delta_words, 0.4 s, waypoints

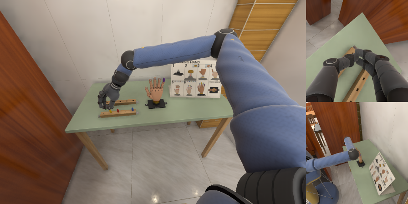R -318 468 528, -59 81 0, -62 -46 64, 0, tips 0 -5 174, 15 3 175, -15 7 177. Base. Head -18 39. Camera 565, 0 64 77, 100 0 0

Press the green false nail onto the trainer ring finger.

R right 127 up 70 away 37 tipaway 3 ccw 2t500524486i500483491m500478489 B500500500 E501500
